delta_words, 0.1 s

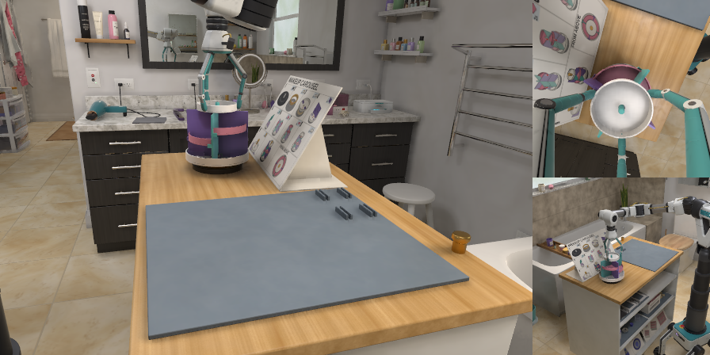R -138 158 1123, -1 100 1, -100 -1 -5, 109, tips 0 -59 199, 53 31 199, -53 32 199. Base. Camera 1219, 1 32 95, 100 -3 0

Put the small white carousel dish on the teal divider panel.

R down 2 tipaway 0 close 15t500527498i465478496m534480496 B500500500
